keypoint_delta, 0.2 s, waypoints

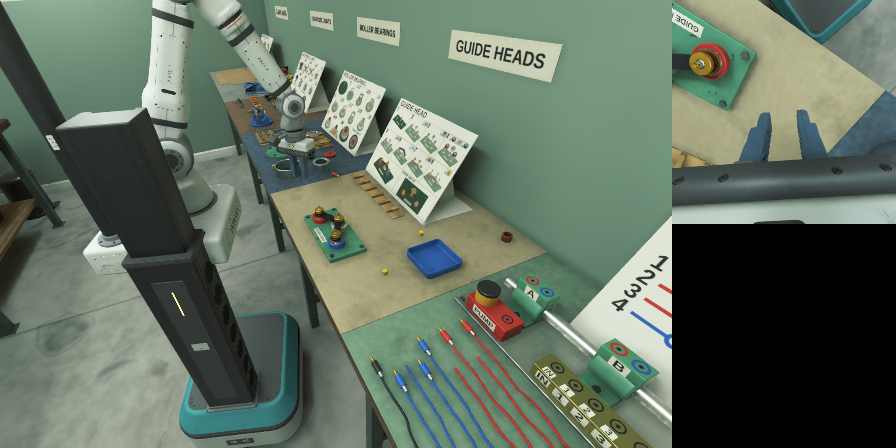R -147 505 966, 1 100 -2, -86 1 52, 26. Base. Camera 637, -4 59 80, 100 6 0

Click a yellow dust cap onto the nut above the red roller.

R480501545502500509495499496
